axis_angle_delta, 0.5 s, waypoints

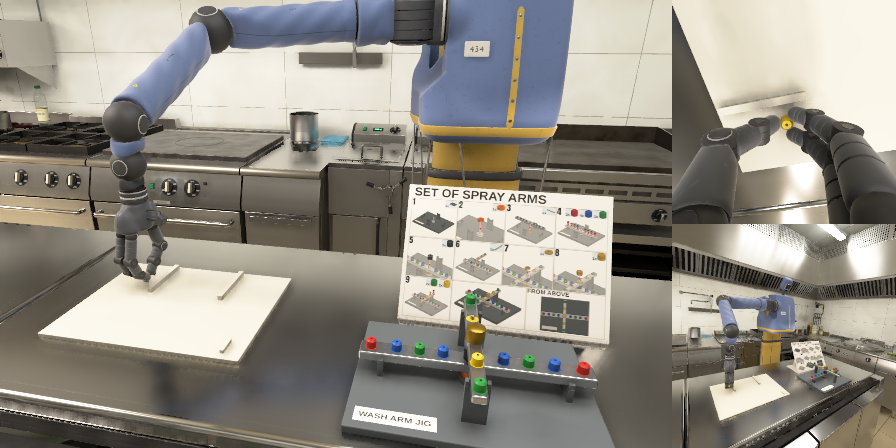R 627 -834 49, 0 0 -100, 96 -28 0, 7, tips 0 -16 176, 15 14 178, -15 14 178. Base. Camera 1563 -193 565, -92 -17 -36, -18 98 0

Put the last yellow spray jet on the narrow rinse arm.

position: 2.2 9.7 3.1; rotation: -0.02 -0.02 1.00 10.8; gripper: 0.3; thumb: 0.0 0.2 -0.1; index: 0.0 -0.2 -0.1; middle: 0.0 -0.1 0.0
base: 0.0 0.0 0.0
